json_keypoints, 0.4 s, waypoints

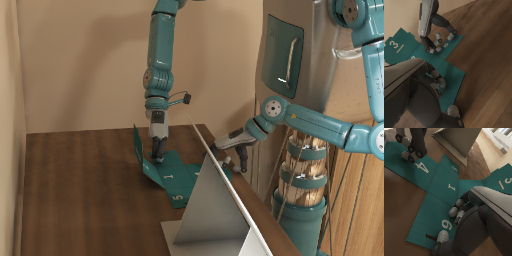R 466 -2 -2, 0 1 -100, 32 95 1, 20, tips 17 22 106, 17 71 107, 6 44 75. L 320 107 -2, 7 -2 -100, -94 32 -7, 26, tips 16 -18 106, 16 -75 107, 6 -44 74. Base. Camera 830 1206 633, -32 -86 -39, -94 33 5
{"right": {"points": [466.0, -2.9, 117.6, 459.8, -20.6, -2.6, 472.7, 17.5, -2.1], "thumb": [16.7, 22.3, 106.4], "index": [16.7, 71.3, 107.5], "middle": [6.2, 43.7, 74.7]}, "left": {"points": [312.0, 108.6, 118.1, 298.2, 114.2, -3.2, 341.8, 99.3, -0.1], "thumb": [15.8, -18.2, 106.5], "index": [16.3, -75.3, 107.1], "middle": [6.1, -43.5, 74.3]}, "base": [0.0, 0.0, 0.000]}

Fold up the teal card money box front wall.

{"right": {"points": [465.3, -4.1, 111.2, 458.1, -24.9, -8.9, 472.3, 16.9, -8.8], "thumb": [15.9, 20.5, 107.4], "index": [15.7, 75.4, 110.4], "middle": [6.2, 43.7, 74.8]}, "left": {"points": [318.4, 108.0, 115.1, 304.6, 113.5, -6.2, 348.2, 98.6, -3.0], "thumb": [15.8, -18.2, 106.4], "index": [16.1, -75.4, 107.0], "middle": [6.2, -43.8, 73.9]}, "base": [0.0, 0.1, 0.000]}
